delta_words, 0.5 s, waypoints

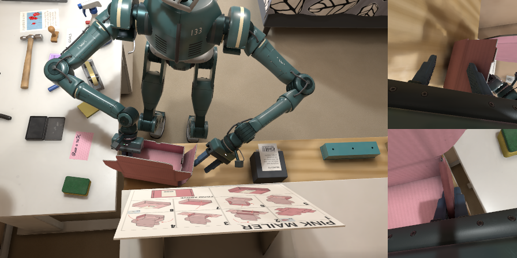R -166 1145 393, -6 82 -57, -99 3 16, 9. L 120 1084 371, -68 61 -41, -70 -70 12, 59. Base. Camera 1223, 7 90 44, 100 -8 0

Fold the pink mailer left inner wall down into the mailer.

R right 3 down 1 away 1 ccw 1 tipleft 3 close 9 L left 65 down 7 near 3 tipnear 3 ccw 3 open 1
